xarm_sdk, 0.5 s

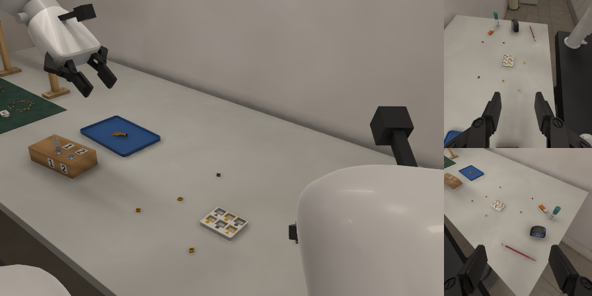R 353 -327 274, 58 56 -59, 70 -72 -1, 89. L 401 243 267, 12 -77 -63, -98 -18 3, 51. Camera 9 -445 556, 64 58 -50, 68 -73 2
right.set_servo_cartesian([353.1, -327.5, 274.2, -179.5, -53.7, 43.8])
right.set_gripper_position(850)
left.set_servo_cartesian([400.9, 242.8, 266.5, 177.0, -50.9, -77.1])
left.set_gripper_position(492)

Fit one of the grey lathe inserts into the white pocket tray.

right.set_servo_cartesian([353.2, -327.5, 274.1, -179.4, -53.7, 43.7])
left.set_servo_cartesian([487.4, 213.6, 177.0, 178.5, -49.5, -70.6])
left.set_gripper_position(287)
